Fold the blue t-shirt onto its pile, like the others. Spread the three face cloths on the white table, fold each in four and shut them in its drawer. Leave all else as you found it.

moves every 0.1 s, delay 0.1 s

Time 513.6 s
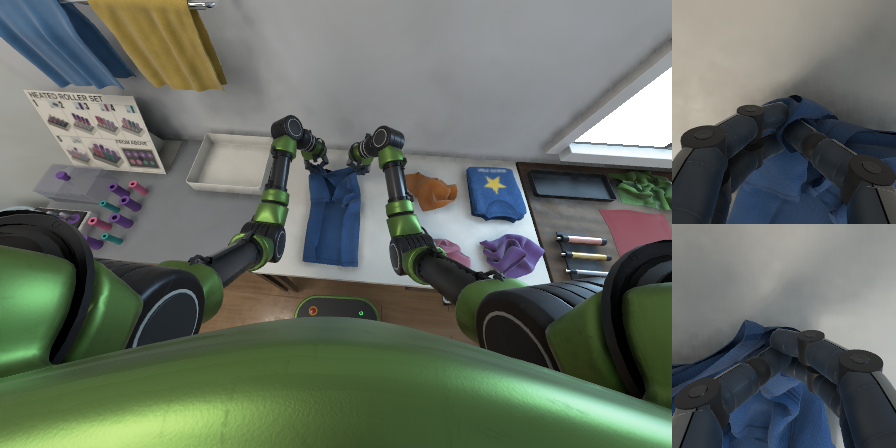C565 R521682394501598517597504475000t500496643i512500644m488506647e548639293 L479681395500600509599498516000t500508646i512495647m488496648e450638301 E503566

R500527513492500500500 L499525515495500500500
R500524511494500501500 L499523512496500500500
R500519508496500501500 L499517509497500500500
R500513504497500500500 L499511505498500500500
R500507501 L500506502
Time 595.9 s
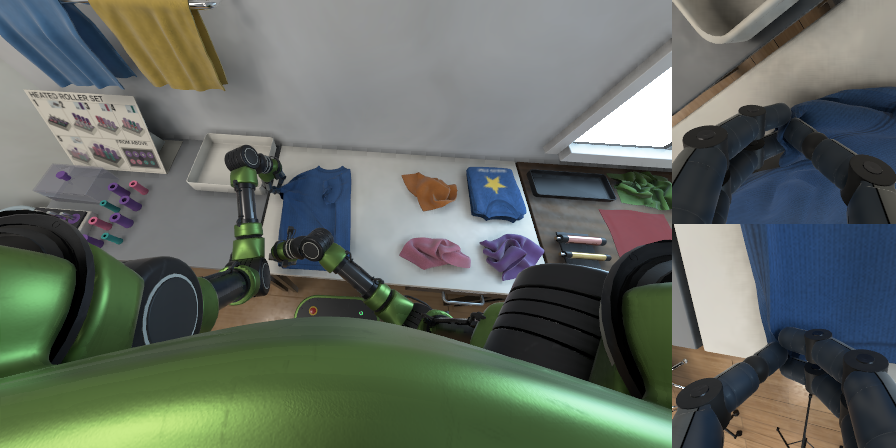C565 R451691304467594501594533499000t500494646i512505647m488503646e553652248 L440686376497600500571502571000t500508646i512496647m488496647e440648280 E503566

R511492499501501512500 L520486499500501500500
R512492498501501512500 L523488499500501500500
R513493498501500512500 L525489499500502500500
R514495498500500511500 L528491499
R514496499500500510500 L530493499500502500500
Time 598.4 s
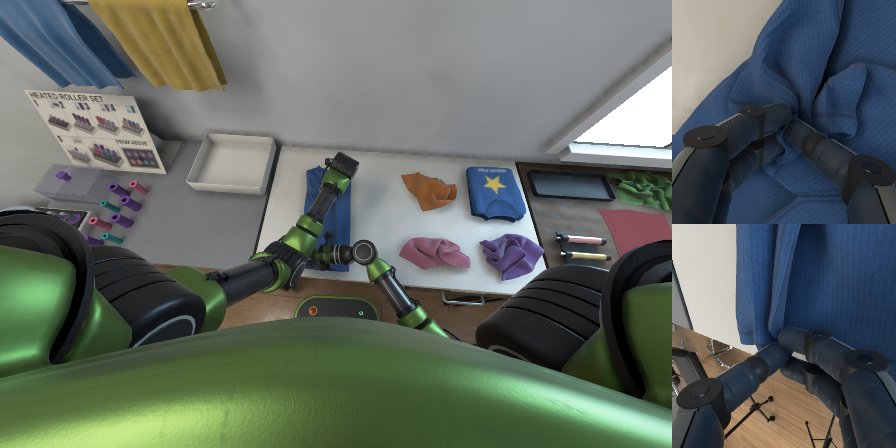C565 R473694303441581503581559497000t500494646i512505647m488503646e566649228 L487693376447585502566539564000t500508646i512496647m488496647e463643288 E503566

hold
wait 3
L499500499500500501500
hold
hold
L499499499
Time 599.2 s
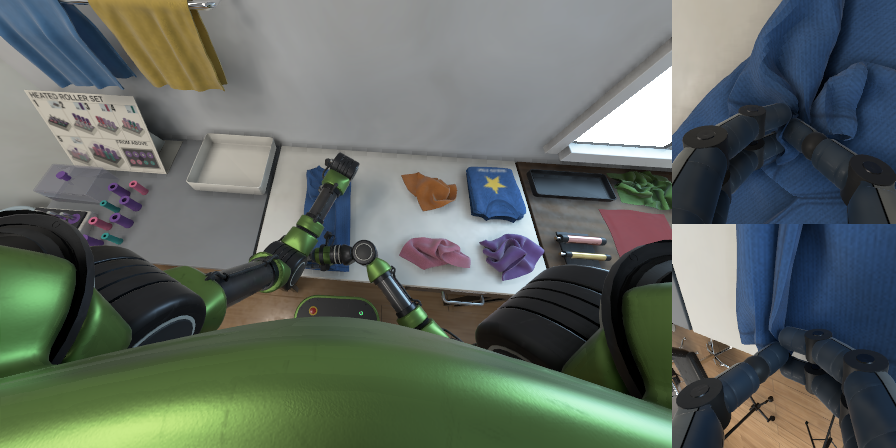C565 R473694303441581503581559497000t500494646i512505647m488503646e566649228 L486693376447585502566540564000t500508646i512496647m488496647e463643288 E503566

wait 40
R500498499
R500495499
R501491499
R502488499
R504487499
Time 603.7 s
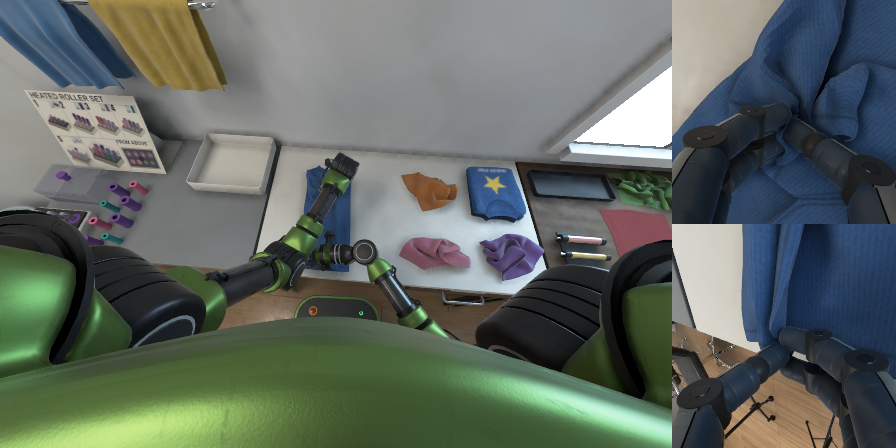C565 R473692303441581503581559497000t500495646i512506647m488503646e566649228 L486693376447585502566540564000t500508646i512496647m488496647e463643288 E503566

R506488499
R507491499
R508494499
R508498498
R509501498
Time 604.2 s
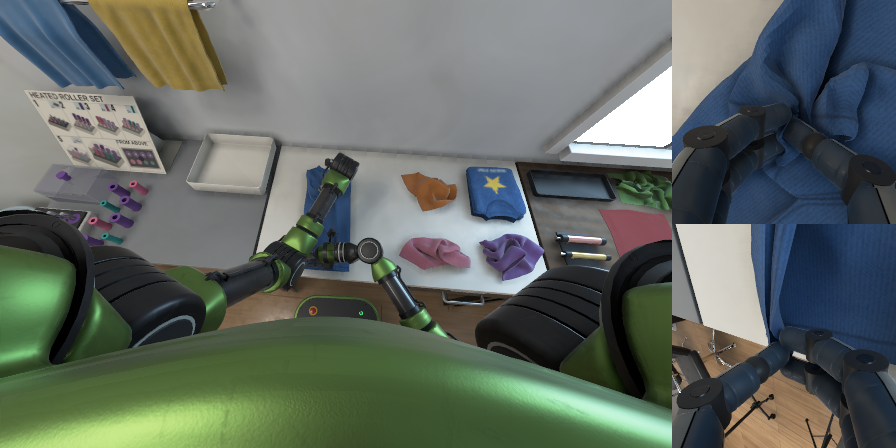C565 R476688302441581503581559497000t500495646i512506647m488503646e566649226 L486693376447585502566540564000t500508646i512496647m488496647e463643288 E503566

R508506498
R507509498
R505512499
R504512499
R502510499
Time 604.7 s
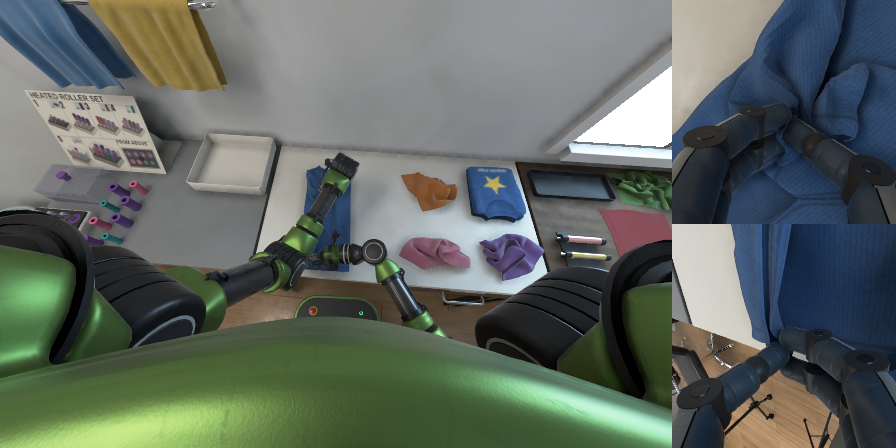C565 R479691302441581503580559497000t500495646i512506647m488503646e566648224 L486693376447585502566540564000t500508646i512496647m488496647e463643288 E503566

R501508499
hold
R500502500
hold
hold
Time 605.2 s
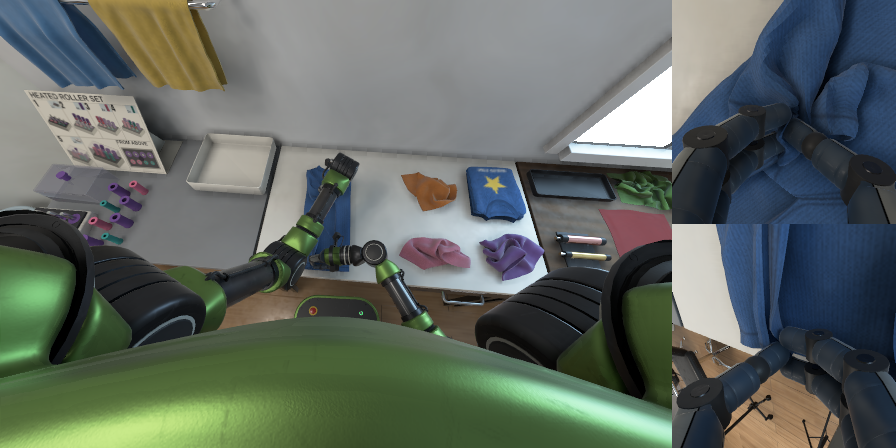C565 R480694302441581503580559497000t500495646i512506647m488503646e565648224 L486693376447585502566540564000t500508646i512496647m488496647e463643288 E503566

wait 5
Rt500523486i500481490m500485492 Lt500476486i500518490m500518490
Rt500510493i500493495m500496496 Lt500489493i500505495m500506495
Rt500492499i500508499m500510500 Lt500507499i500490499m500490499
Rt500484500i500514499m500515501 Lt500514500i500484500m500484500
Rt500482501i500515500m500517501 Lt500517501i500483500m500483500
Rt500489501i500509501m500510501 Lt500510501i500489501m500489500
Rt500497501 Li500496500m500496500
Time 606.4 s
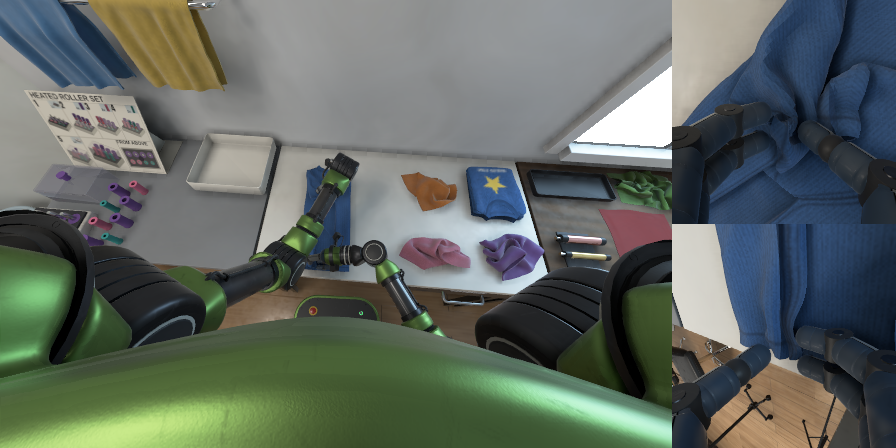C565 R480694302441581503581559497022t500480645i512519646m488519646e565648224 L486693376447585502566540564023t500521645i512481646m488481646e463643288 E503566

hold
Rt500501500
Rm500499500
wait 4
R500498499 L501498499
R500496499500500499500 L503496499500501499500
R501494499 L504493499
R501492499500500499500 L504491499
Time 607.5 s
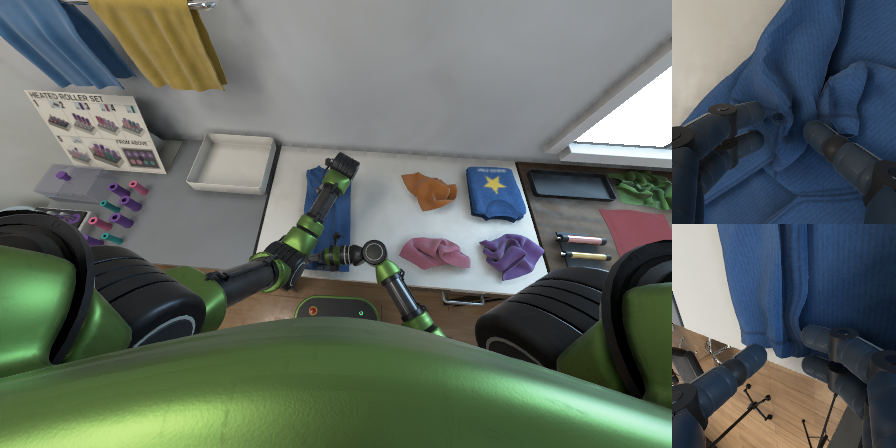C565 R480693302441581502581559497024t500479645i512521647m488520646e565648224 L487692376447585502566539564026t500522645i512479646m488479646e463643288 E503566

R503489499500500499500 L504489499499501499500
R504487499500500498500 L504488499499501498500
R507486499 L503486499499501498500
R508485499501500498500 L502485499499502498500
R511484500503499495500 L498484498499507495500
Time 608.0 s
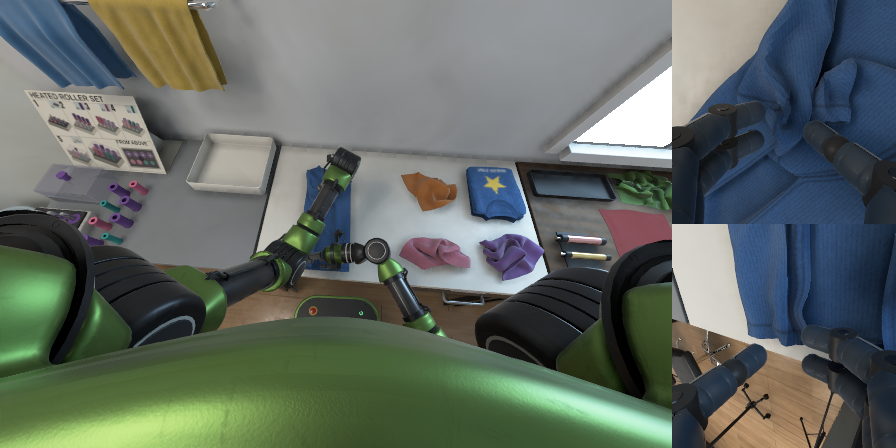C565 R482688302443582503582557496024t500479645i512521647m488520646e566648222 L489687376449586502568539562026t500523645i512479646m488479646e463643288 E503566

R514484501506498492500 L493483496499512492500
R519485504509497490500 L485484492500515490500
R522485506510497488500 L478483490500516489500
R526486510511497488500 L472484487500517488500
R528486513511497488500 L468484485499517488500
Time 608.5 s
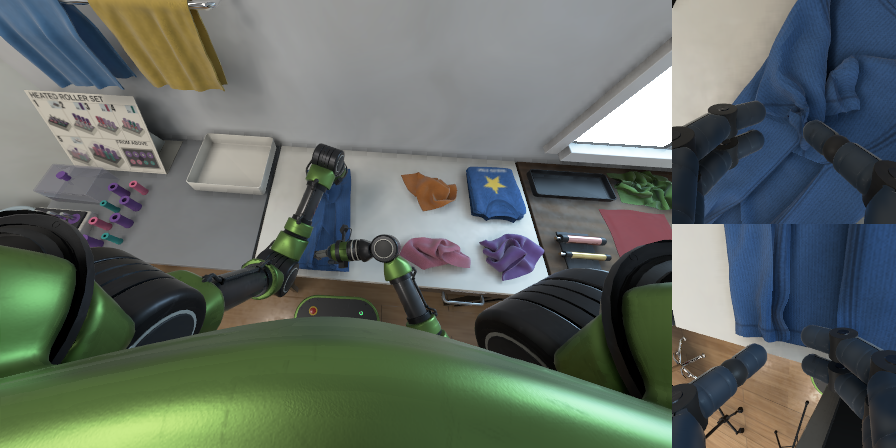C565 R491681304454588511589545505024t500479645i512520647m488520646e565647220 L484680373463592511584529547026t500523645i512479646m488479646e458646284 E503566

R531487516511496488500 L465486483499517489500
R531487517510496488500 L464487483500517489500
R530489517510497488500 L466489482499517489500
R529490517510497488500 L468490483500518490500
R527491518511495488500 L472492483502518494500
